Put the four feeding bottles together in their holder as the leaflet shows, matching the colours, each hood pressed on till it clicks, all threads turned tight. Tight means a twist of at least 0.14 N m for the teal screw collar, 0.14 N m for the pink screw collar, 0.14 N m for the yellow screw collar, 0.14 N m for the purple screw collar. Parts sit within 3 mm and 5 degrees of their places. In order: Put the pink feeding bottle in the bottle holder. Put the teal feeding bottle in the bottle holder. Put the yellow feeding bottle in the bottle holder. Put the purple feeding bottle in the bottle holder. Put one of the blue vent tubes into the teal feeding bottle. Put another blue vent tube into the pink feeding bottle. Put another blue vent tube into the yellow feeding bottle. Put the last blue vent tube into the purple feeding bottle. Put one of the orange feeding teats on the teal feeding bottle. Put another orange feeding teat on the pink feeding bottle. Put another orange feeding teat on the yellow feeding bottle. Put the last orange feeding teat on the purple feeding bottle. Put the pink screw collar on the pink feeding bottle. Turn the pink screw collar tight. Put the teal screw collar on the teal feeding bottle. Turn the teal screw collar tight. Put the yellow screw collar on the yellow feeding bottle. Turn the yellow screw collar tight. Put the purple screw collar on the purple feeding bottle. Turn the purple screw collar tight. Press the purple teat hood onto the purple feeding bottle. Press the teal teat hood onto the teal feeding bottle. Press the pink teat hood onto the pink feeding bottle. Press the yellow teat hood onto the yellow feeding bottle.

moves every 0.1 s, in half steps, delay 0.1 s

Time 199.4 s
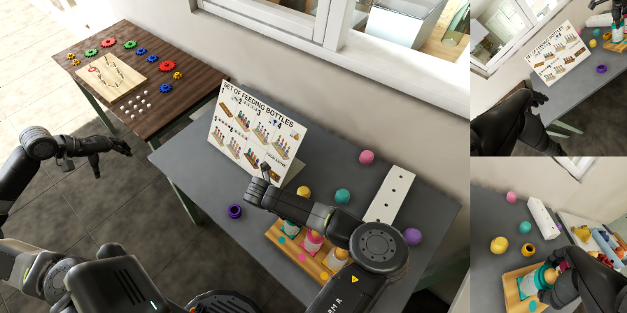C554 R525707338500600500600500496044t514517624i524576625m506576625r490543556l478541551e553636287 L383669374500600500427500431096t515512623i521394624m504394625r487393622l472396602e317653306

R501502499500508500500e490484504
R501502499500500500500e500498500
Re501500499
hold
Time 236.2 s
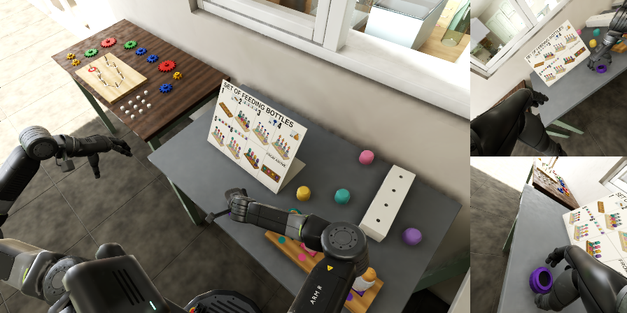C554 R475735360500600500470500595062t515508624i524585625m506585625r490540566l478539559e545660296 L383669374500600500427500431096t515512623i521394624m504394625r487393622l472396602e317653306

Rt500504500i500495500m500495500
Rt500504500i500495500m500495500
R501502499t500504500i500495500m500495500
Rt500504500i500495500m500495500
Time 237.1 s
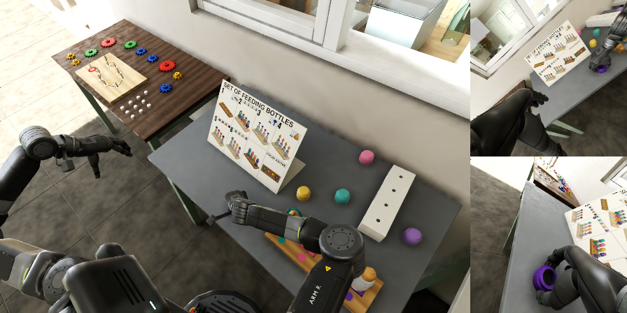C554 R474738360500600500470500595047t515515624i524576625m506576625r490540565l479539559e545662296 L383669374500600500427500431096t515512623i521394624m504394625r487393622l472396602e317653306

Rt501522496i499488498m500488497r500500497l501500498
R501490499l501500498
R501470499500496500500r500500497l500500498
R501436499500490500500r500500497l500500498e506440500
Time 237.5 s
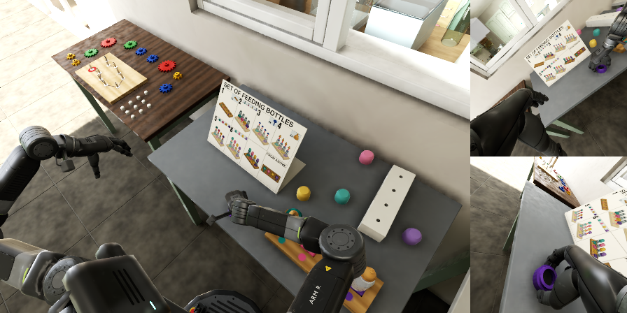C554 R474737360500600500470500595045t515516624i524576625m506576625r490540561l479539555e545662296 L383669374500600500427500431096t515512623i521394624m504394625r487393622l472396602e317653306

R501404499500482500500e510412496
R501378499500474500500t502523495r500501497l500501498e515400487
R503368497500466500500e514400480
R511364491500460500500
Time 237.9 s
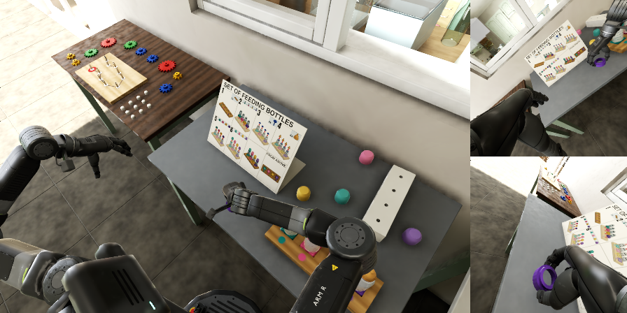C554 R475720360500600500460500592045t515516624i524576625m506576625r490540558l479540553e547649295 L383669374500600500427500431096t515512623i521394624m504394625r487393622l472396602e317653306

R527368481500456500500r500501499l500501499
R552386464499450501500
R579406448499442501500
R600438435499436501500r499502499l500501499
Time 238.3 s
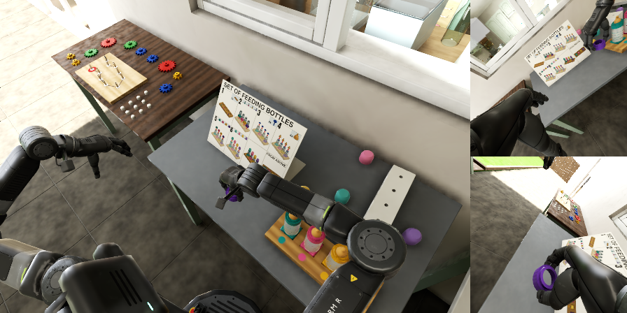C554 R479694357500600500435500576045t515516624i524576625m506576625r490541557l478541552e553635287 L383669374500600500427500431096t515512623i521394624m504394625r487393622l472396602e317652305

R611468427499430501500
R616490424497424500500
R619498421497420500500e540538442
R619502421497420500500e531524449
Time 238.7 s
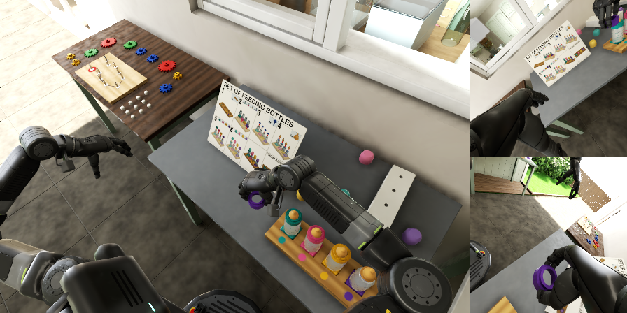C554 R499685343500600501408500539045t515516624i524576625m506576625r490543556l478542551e566643272 L383669374500600500427500431096t515512623i521394624m504394625r487393622l472396602e317652305

R619502421497420500500e524516456
R619500421499420499500e517508466
R622502421499422499500e515506464
R622504421497426500500t503522495e514504466
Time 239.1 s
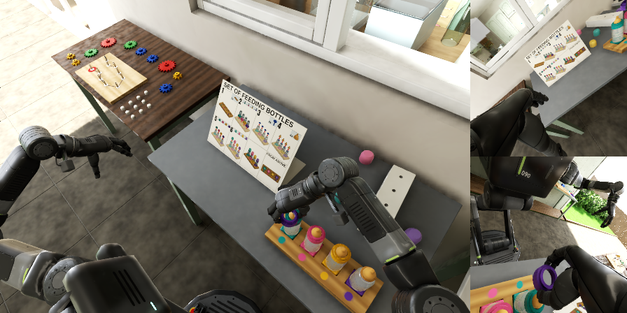C554 R522684327500600501401500486045t515516624i524576625m506576625r490543556l478542551e571647263 L383669374500600500427500431096t515512623i521394624m504394625r487393622l472396602e317653305

R621504419496432499500e514500460
R616504421497440497500e514488457
R609500428497452497500e512468450
R607504431497458497500e506440450 Le501504504
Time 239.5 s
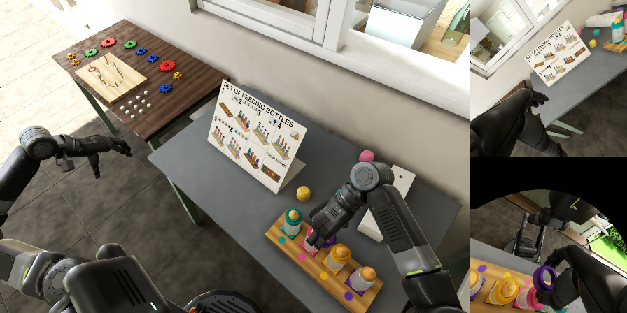C554 R542684313499600501415500447045t516516624i524576625m506576625r490543556l478542551e574647254 L383669374500600500427500431096t515512623i521394624m504394625r487393622l472396602e317653305

R608504429497462497500e499418446
R607516428499464499500e497424449
R580556444497468500500e498464470
R548590468497474497500e503506491
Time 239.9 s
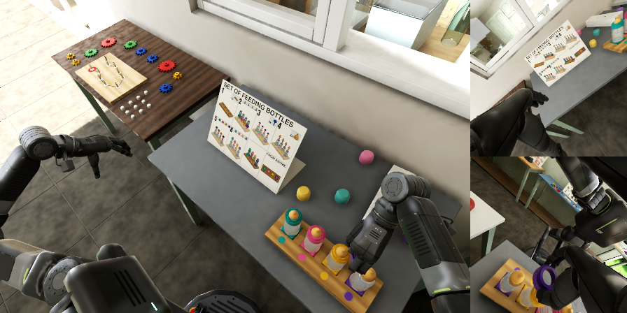C554 R564685298500600502436501423045t516516624i524576625m506576625r490543556l478542551e575635244 L383669374500600500427500431096t515512623i521394624m504394625r487393622l472396602e317653306

R521592487497484497500e504524507
R508566497499492499500e503518503
R503534500
R500514500
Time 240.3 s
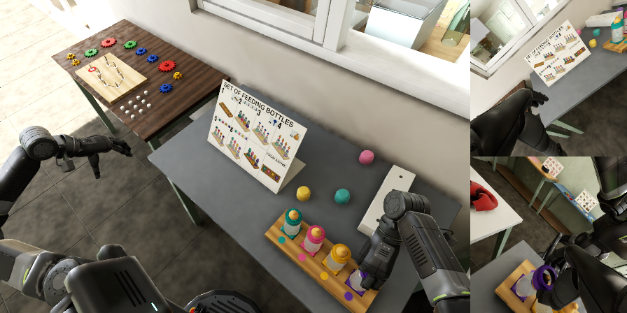C554 R570700293500600500446500416045t516516624i524576625m506576625r490543556l478542551e575638243 L383669374500600500427500431096t515512623i521394624m504394625r487393622l472396602e317653306

hold
hold
hold
R503506500t501522496m499489497
R503510500
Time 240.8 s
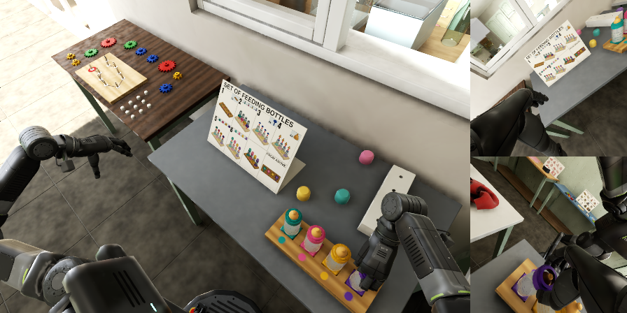C554 R570701293500600500446500416045t516516624i524576625m506576625r490543556l478542551e575638243 L383669374500600500427500431096t515512623i521394624m504394625r487393622l472396602e317653306

R501512501
R501512501
R501512501
R500514500
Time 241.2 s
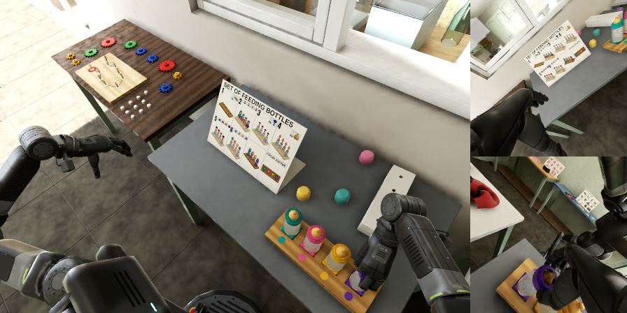C554 R571703294500600500446500416045t516515624i524576625m505575625r490543556l478542551e575639244 L383669374500600500427500431096t515512623i521394624m504394625r487393622l472396602e317653306

R500514500
R501514499
hold
hold
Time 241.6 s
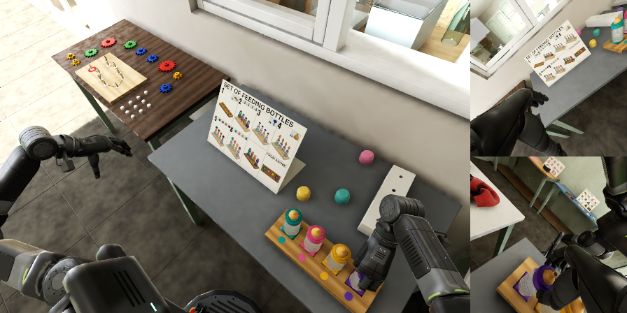C554 R571705294500600500447500416045t516516624i524576625m505575625r490543556l478542551e575639244 L383669374500600500427500431096t515512623i521394624m504394625r487393622l472396602e317653306

hold
R501508501500526500500t500523496
R500508500500554500500e504504479
R501508499500582500500e505502458
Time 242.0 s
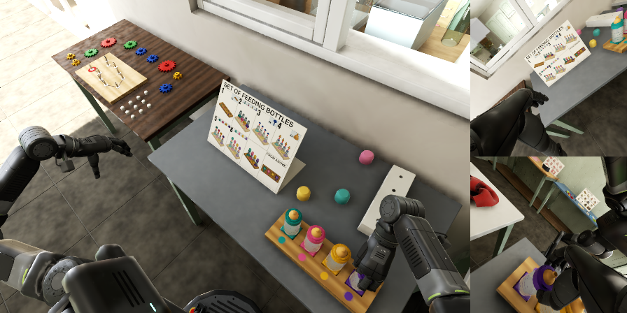C554 R570705294500600500442500418045t515516624i524576625m506575625r490543556l478542551e575640244 L383669374500600500427500431096t515512623i521394624m504394625r487393622l472396602e317653306

R501508499500600500500e508508441
R501508501500612500500e506512422
R501508501501614501500e505518412
R501508501501612501500e499520401
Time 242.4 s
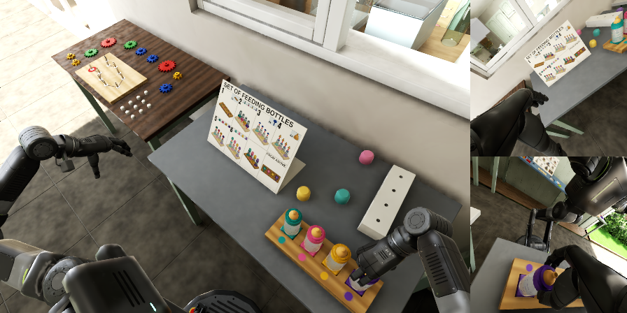C554 R570705294501600500405501468045t514515624i524576625m506575625r490543556l478542551e577641234 L383668374501600500427501431096t515512623i521394624m504394625r487393622l472396602e317653306

R501508501501614501500e492524391
R501508501500614500500
R501508501500614500500
R503508500501612501500
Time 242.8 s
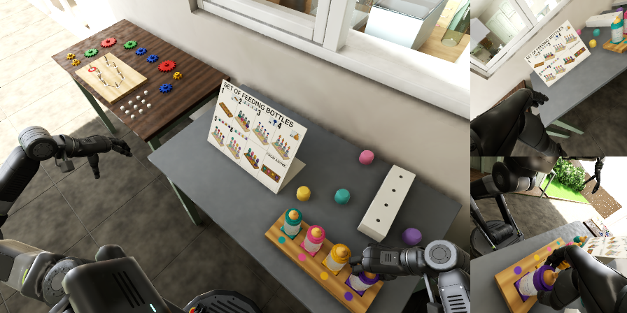C554 R570705294501600500410501543045t514515624i524575625m506575625r490543556l478542551e575646214 L383669373500600500427501431096t515512623i521394624m504394625r487393622l472396602e317653306

R503508500501612501500t503523496m500490498
R501508501501606501500
R501508501500600500500
R501508501500596500500
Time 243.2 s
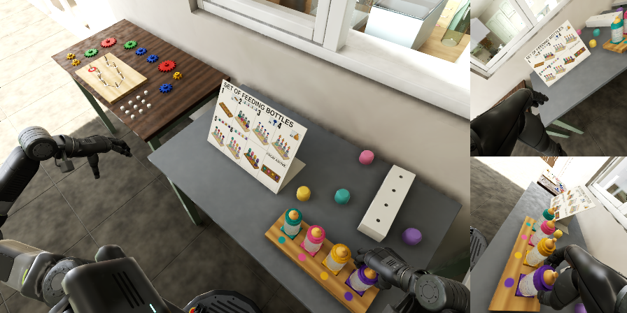C554 R570705294500600499462501593045t514516624i524576625m506576625r490543556l478542551e570654197 L383669373500600500427501431096t515512623i521394624m504394625r487393622l472396602e317653306

R501508501501592499500e484518476
R501508501501592499500
R501508501500592500500
R501508501500594500500t504523495m500489497
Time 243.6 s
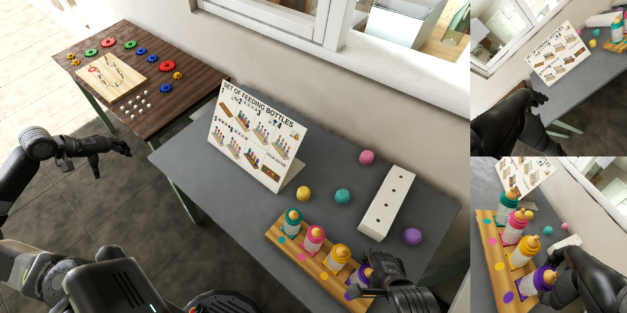C554 R571705294500600500524500597045t514516624i524576625m506576625r490543556l478542551e567657192 L383669373500600500427500431096t515512623i521394624m504394625r487393622l472396602e317653306

R501510501500598500500
R501508501500604500500
R501508501500608500500e534446606 Le501500501
R501508501499610499500e528440623
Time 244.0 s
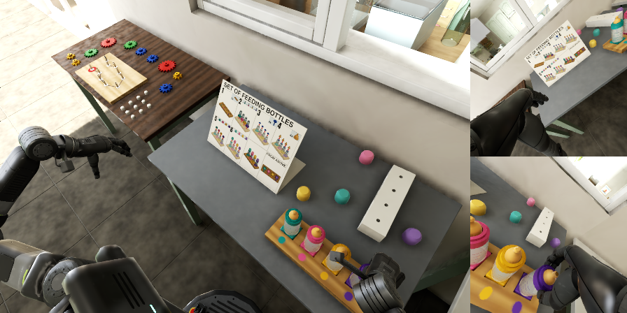C554 R571705294500600500579500562045t514516624i524576625m506576625r490543556l478542551e572652202 L383668373500600500427501431096t515512623i521394624m504394625r487393622l472396602e317653306

R501508501497606500500e518446621 Le499496501
R501508501497594500500e510462607
R500508500499566499500t504523496e502476575
R500508500499532499500
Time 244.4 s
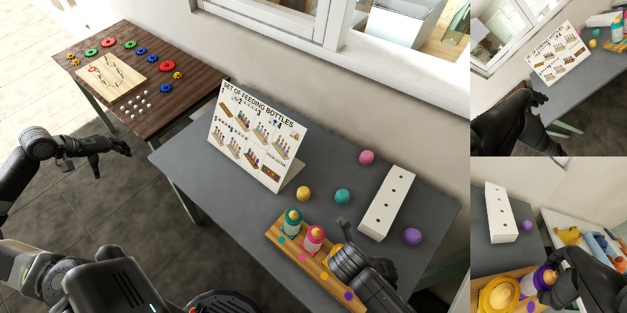C554 R571705294500600501600500497045t514516624i524576625m506576625r490543556l478542551e576642223 L383669374500600500427500431096t515512623i521394624m504394625r487393622l472396602e317653306

hold
R503508500
hold
hold
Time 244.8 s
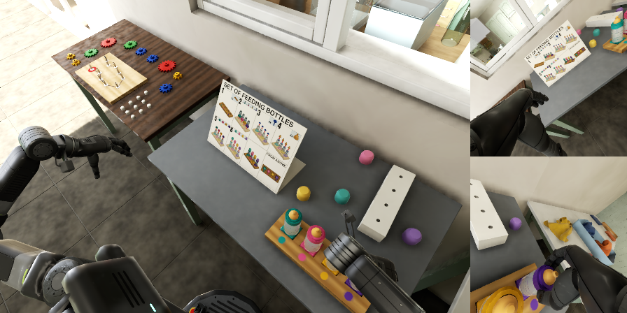C554 R571705294501600500599500483045t515516624i524576625m506575625r490543556l478542551e576641228 L383669373500600500427501431096t515512623i521394624m504394625r487393622l472396602e317653306

R501504501500500500500
hold
hold
hold
R501504501
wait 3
R501506501t502516497i499492499m500493498
R501508501499496501500t501505500i500498500m500498500
R501508501499476501500t500499500i500501500m500501500
R503508500499448501500t500499500i500501500m500501500
